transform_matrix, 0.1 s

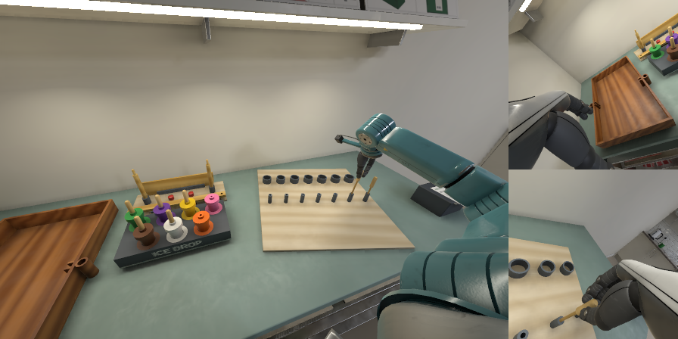R 336 -686 149, 0 0 -100, 4 -100 0, 5, tips 15 36 124, 24 56 126, 6 55 125. L 388 391 316, 0 0 -100, -100 0 0, 96, tips 15 12 123, 21 -106 124, 4 -106 125. Base. Head -38 33. Camera 171 -55 504, 66 -52 -54, -62 -79 0
right matrix: 0.999 0.036 0.001 0.336 0.036 -0.999 -0.004 -0.686 0.000 0.004 -1.000 0.149; gripper: 0.005; thumb: 0.015 0.036 0.124; index: 0.024 0.056 0.126; middle: 0.006 0.055 0.125
left matrix: 0.000 -1.000 -0.002 0.388 -1.000 0.000 0.001 0.391 -0.001 0.002 -1.000 0.316; gripper: 0.096; thumb: 0.015 0.012 0.123; index: 0.021 -0.106 0.124; middle: 0.004 -0.106 0.125
base: 0.000 0.000 0.000
head: -0.664 0.575

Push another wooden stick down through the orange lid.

right matrix: 0.999 0.036 -0.002 0.342 0.036 -0.999 -0.003 -0.672 -0.002 0.003 -1.000 0.178; gripper: 0.000; thumb: 0.016 0.044 0.122; index: 0.023 0.052 0.125; middle: 0.006 0.053 0.124
left matrix: -0.001 -1.000 -0.002 0.388 -1.000 0.001 0.000 0.391 0.000 0.002 -1.000 0.315
